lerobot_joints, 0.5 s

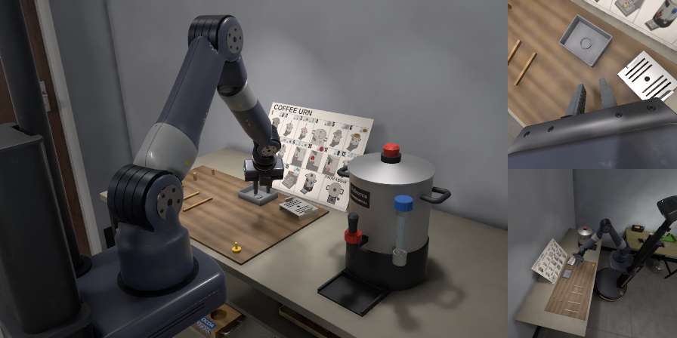R joints -14 50 92 55 25 -86, 552 198 876, 28 42 -87, 79 -61 -4, 27. Torso joints 541. Base. Camera -324 -720 1460, 63 68 -38, 72 -70 -6
{"j1.pos": -13.6, "j2.pos": 50.0, "j3.pos": 92.1, "j4.pos": 54.6, "j5.pos": 24.7, "j6.pos": -86.0, "grip.pos": 24, "t1.pos": 541.1, "forward.pos": 0.0, "left.pos": 0.0, "turn_left.pos": 0.0}

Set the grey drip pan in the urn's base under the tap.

{"j1.pos": -14.6, "j2.pos": 58.3, "j3.pos": 79.4, "j4.pos": 51.9, "j5.pos": 37.4, "j6.pos": -100.5, "grip.pos": 24, "t1.pos": 541.1, "forward.pos": 0.0, "left.pos": 0.1, "turn_left.pos": 0.0}
